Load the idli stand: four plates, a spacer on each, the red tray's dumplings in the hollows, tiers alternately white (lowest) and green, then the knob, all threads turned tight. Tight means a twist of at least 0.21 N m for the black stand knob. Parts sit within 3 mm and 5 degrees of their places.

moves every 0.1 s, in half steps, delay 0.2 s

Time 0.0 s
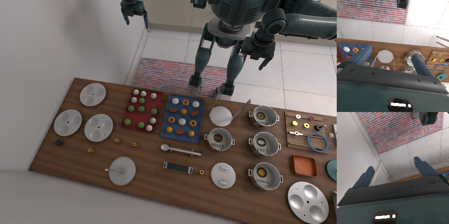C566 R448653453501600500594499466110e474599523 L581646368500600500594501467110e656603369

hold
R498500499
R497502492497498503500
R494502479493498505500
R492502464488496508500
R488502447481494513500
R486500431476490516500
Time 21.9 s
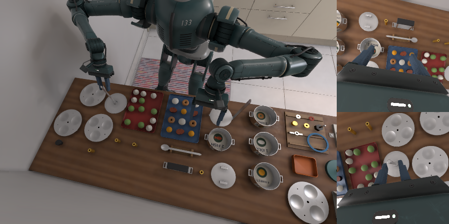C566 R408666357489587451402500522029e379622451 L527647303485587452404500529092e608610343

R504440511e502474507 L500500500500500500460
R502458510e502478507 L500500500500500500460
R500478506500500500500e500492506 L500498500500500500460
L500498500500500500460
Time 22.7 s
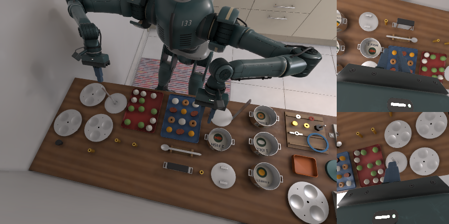C566 R408652360489586451402500522000e379617453 L527647303485587452404500529020e608610343

hold
hold
hold
B501499493
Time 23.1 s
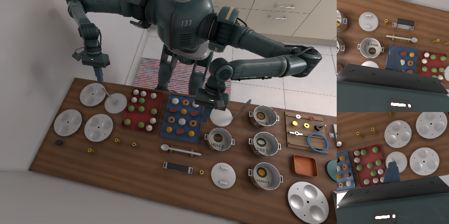C566 R408652360489586451402500522000e379617453 L527647303486587452404500529000e608610343

B503496480
B504491464
B506488451
B507485440
B508484433
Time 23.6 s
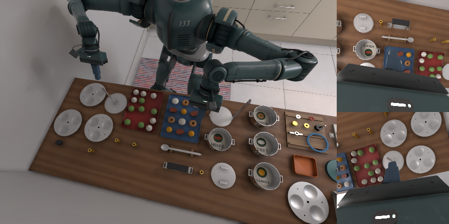C566 R403652365486587452404500527000e378617460 L519647302483587453406500534000e601610338

B508482428
B508482424
B508482425
B507483430
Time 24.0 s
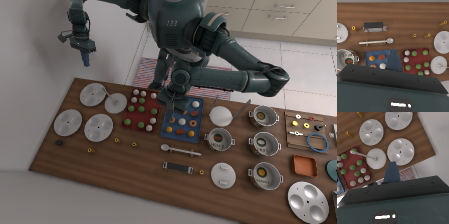C566 R384652388477586455411500545000e378617486 L485647304474587457414500551000e573610323

R501498498 B507484436
B506487446
B505491459
B503494473
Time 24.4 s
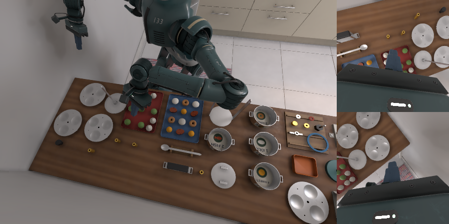C566 R368652417469586461422500563000e383617514 L450647314466587464427500568000e540610314

B502497487
hold
hold
hold
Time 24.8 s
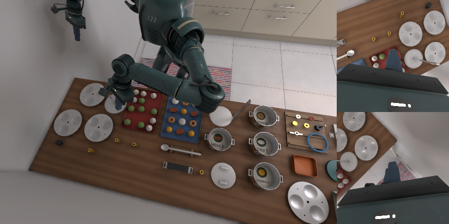C566 R363652431465586464428500569000e387617525 L435647320463587467433500574000e525610312

hold
hold
hold
R517494496500508500500 L485510505500506500500
R538488490500518500500 L467520514500512500500
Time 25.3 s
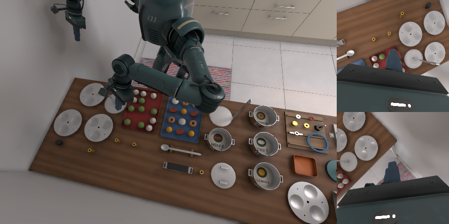C566 R363652430465586464428500569000e387617525 L436647320463587467433500574000e526610312

R561482482500532500500 L443530522500520500500
R576478474500544497500 L427536529500528500500
R574478467500550497500 L414536534500532500500
R564484460501552498500 L407530536500534500500
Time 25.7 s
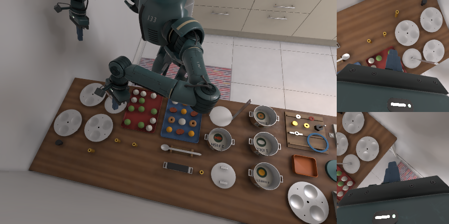C566 R371650428461586469437500578000e384614520 L429651322460587470439500580000e520610311

R544502450501554498500e482456375 L402524539500536500500e418492505
R522524445500554497500e491472377 L402520542502538501500
R501554448498548499500 L402518542500538503500
R486580453500540500500 L402516542500538503500
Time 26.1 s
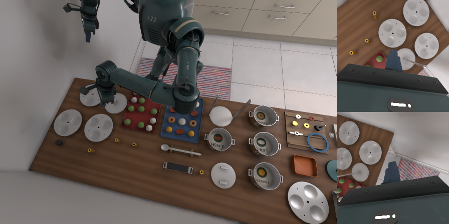C566 R384647420452587485470500595000e378604496 L410657330455587480460500592000e504609312

R476596458500532500500 L403524540500536500500
R474598463498526499500 L408534539500534500500
R474598466498522499500 L415546537500534503500
R472600468500520500500 L420558534500532503500
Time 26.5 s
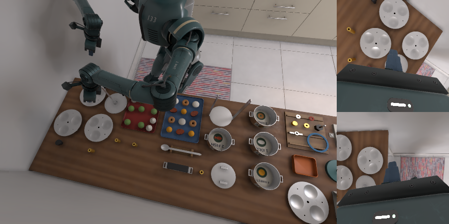C566 R382662410450586501500499600000e377608477 L390662339451587493486500599000e487611315

R474594469500518500500 L430570529500526500500
R476586473500518500500e506544460 L437576527500524500500
R482566479499514502500e506532468 L446578522502522501500
R488544484499508502500e504524480 L456574517500518503500
